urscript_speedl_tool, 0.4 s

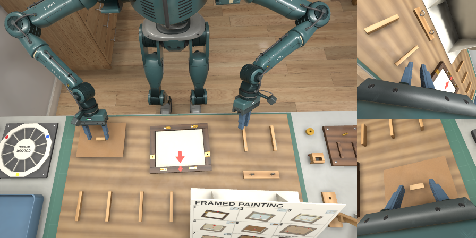R -385 859 248, 0 82 -57, -100 0 0, 64. L 215 819 276, -1 79 -61, -73 -43 -54, 20. Base. Camera 923, -5 94 35, 100 5 0

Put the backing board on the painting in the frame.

speedl(in_tool([-0.015, -0.001, 0.036, 0.00, 0.00, 0.00]), a=5) # right
rq_move(107) # right
speedl(in_tool([0.000, 0.000, 0.000, 0.00, 0.00, 0.00]), a=5) # left
rq_move(209) # left
set_base([0.000, 0.000, 0.000])
